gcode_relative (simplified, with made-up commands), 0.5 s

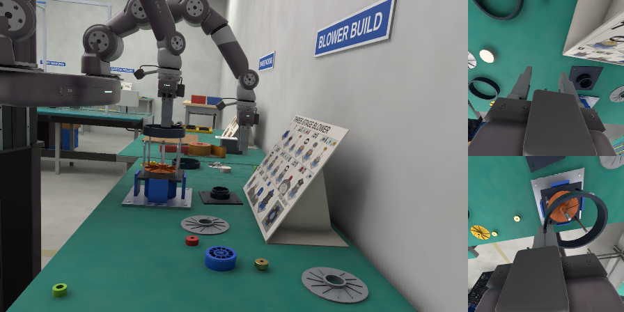R 319 109 213, 0 -1 -100, 29 -96 1, 5. L 514 318 139, 1 0 -100, 28 -96 0, 56. Base. Camera 714 -868 326, -18 97 -18, 97 20 9

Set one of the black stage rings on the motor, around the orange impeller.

T1 G91 G1 X-0.3 Y-0.1 Z-42.5 A0.2 B0.5 C0.0 S0.0
T2 G91 G1 X0.4 Y0.0 Z-0.1
